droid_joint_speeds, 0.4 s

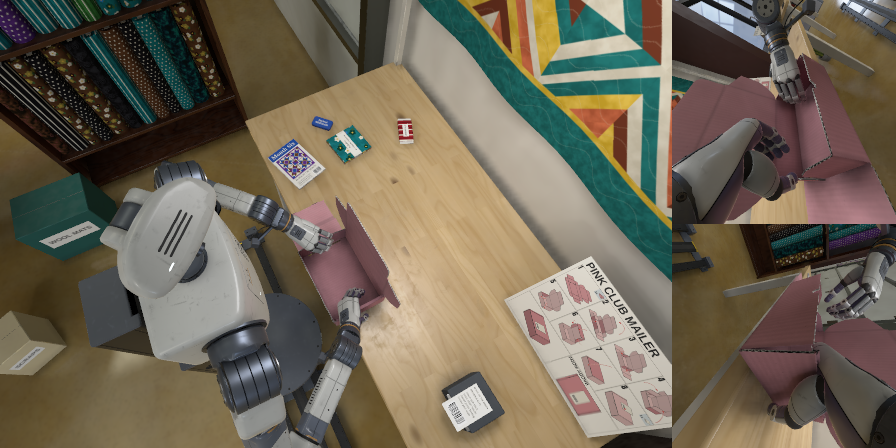R joints -17 39 -27 121 43 -34 -77, 366 -122 821, 64 5 -77, -3 100 4, 48, tips 15 15 124, 20 79 125, 4 78 126, -12 79 122, -27 81 109. L joints -19 41 -31 140 13 -46 -27, 332 106 903, 52 3 -85, -31 94 -15, 30, tips 15 -24 124, 20 -70 125, 4 -69 125, -13 -70 121, -28 -72 109. Torso joints 781. Base. Camera 217 -315 2021, 15 37 -92, 90 -43 -2

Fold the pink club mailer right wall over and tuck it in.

[0.00, 0.00, 0.00, 0.00, 0.00, 0.00, 0.00, 0.49, 0.000, 0.000, 0.000, 0.000, 0.000, 0.000, 0.000, 0.000, 0.000, 0.000, 0.000, 0.000, 0.000, 0.000, 0.000, 0.36, 0.62, 0.10, -0.06, 1.40, 0.17, 0.02, 0.69, 0.000, 0.000, 0.000, 0.002, 0.000, 0.000, 0.000, 0.000, 0.000, 0.000, 0.000, 0.000, 0.000, 0.000, 0.000, 0.000, 0.000, 0.000, 0.000]
